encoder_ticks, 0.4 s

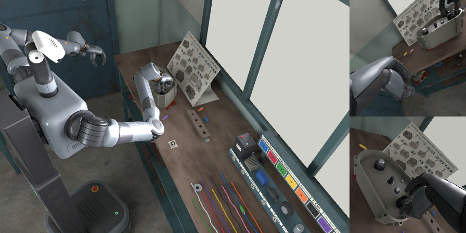R joints 53 21 -56 84 22 -78 65, 663 11 140, 1 0 -100, 100 -2 1, 42, tips 16 17 124, 26 77 125, 6 76 125, -13 40 65. L joints -31 103 9 123 70 -30 33, 500 400 173, 1 -1 -100, -98 17 -1, 22, tips 17 -27 124, 25 -66 124, 6 -66 125, -13 -40 66. Torso joints 688. Base. Camera -209 -885 1303, 49 45 -75, 71 -70 5
2655,2292,1415,2999,2302,1157,2786,42,16,17,124,26,77,125,6,76,125,-13,40,65,1691,3223,2155,3443,2841,1705,2421,22,17,-27,124,25,-66,124,6,-66,125,-13,-40,66,688,0,0,2048

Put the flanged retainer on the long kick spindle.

2622,2386,1489,3156,2352,1085,2724,50,16,14,124,27,80,125,6,80,125,-13,40,66,1691,3223,2155,3444,2838,1704,2424,23,17,-27,123,26,-67,124,6,-66,124,-13,-40,66,688,0,0,2048
